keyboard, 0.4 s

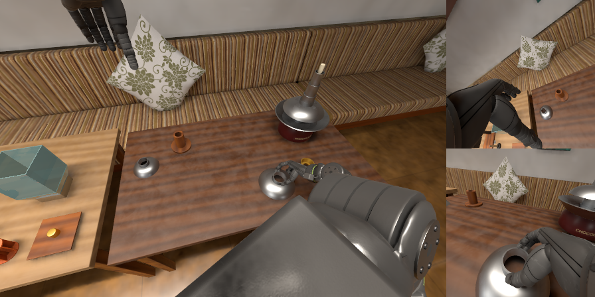R 229 608 356, -55 83 -9, -15 1 99, 46, tips 12 8 105, 20 67 106, 5 67 105, -8 33 51, -18 33 46. L -170 124 316, 0 100 0, 58 0 -81, 81, tips 13 10 103, 18 -89 104, 3 -90 105, -11 -90 102, -24 -88 86. Camera 668, 0 77 64, 100 0 0

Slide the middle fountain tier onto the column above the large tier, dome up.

R> d17 r68 w39 e3 x15 ring 0 0 -3 little 0 1 -2
